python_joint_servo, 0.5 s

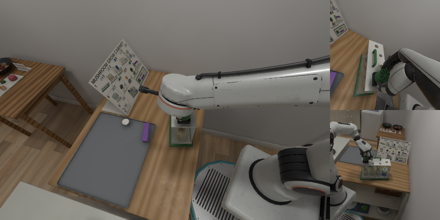R joints -17 -5 118 -65 94 85, 480 -13 278, 1 0 -100, 9 -100 0, 47, tips 21 30 176, 33 99 178, 9 99 177, -14 61 80, -31 59 72. Torso joints 573. Base. Camera 341 312 791, 34 -46 -82, -83 -55 -4
arm.servo_j([-0.297, -0.093, 2.055, -1.140, 1.639, 1.490])
arm.gripper.move(0.047)
arm.move_thumb(0.021, 0.030, 0.176)
arm.move_index(0.033, 0.099, 0.178)
arm.move_middle(0.009, 0.099, 0.177)
arm.move_ring(-0.014, 0.061, 0.080)
arm.move_little(-0.031, 0.059, 0.072)
torso.move(0.573)
base.move(0.000, 0.000, 0.000)

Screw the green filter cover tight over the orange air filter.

arm.servo_j([-0.194, 0.200, 1.730, -1.140, 2.207, 1.808])
arm.gripper.move(0.032)
arm.move_thumb(0.024, 0.055, 0.171)
arm.move_index(0.032, 0.087, 0.176)
arm.move_middle(0.009, 0.089, 0.174)
arm.move_ring(-0.015, 0.061, 0.080)
